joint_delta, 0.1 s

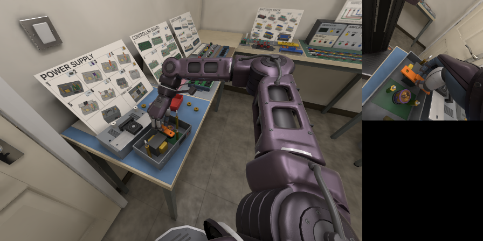R joints 105 51 -109 94 136 -74 -82, 445 -159 104, 0 0 -100, -41 91 0, 9, tips 13 28 104, 19 50 105, 5 50 105, -8 34 51, -18 33 46. Torso joints 601. Base. Head -31 46. Camera 120 -44 483, 60 -36 -72, -51 -86 0

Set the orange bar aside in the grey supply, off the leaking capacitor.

R500490493537496537524491t501515495i499493497m499492497r500500499l500500499 T499 B500500500
